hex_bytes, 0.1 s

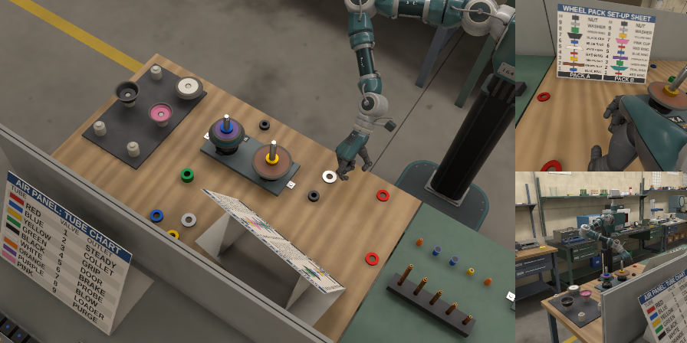R 355 1574 955, 24 87 -44, -86 -2 -50, 33, tips 15 14 109, 16 80 110, 6 44 74, -10 40 66, -21 39 59. Base. Camera 2506, 3 85 52, 100 -4 0

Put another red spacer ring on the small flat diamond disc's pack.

85C7508D18527F0743A84800800800800800800800800800800800800800800800800800800
